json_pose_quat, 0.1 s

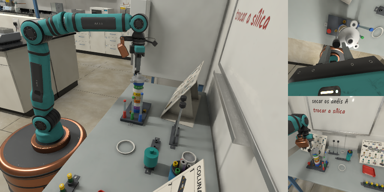R 679 44 273, 0 -1 -100, 37 -93 0, 36. Camera 855 -831 588, -12 87 -49, 98 18 7
{"arm": {"position": [0.679, 0.044, 0.273], "rotation": [0.003, 0.982, 0.188, -0.001], "gripper": 0.036}}

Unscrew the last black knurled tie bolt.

{"arm": {"position": [0.679, 0.044, 0.247], "rotation": [0.002, 0.982, 0.190, -0.001]}}
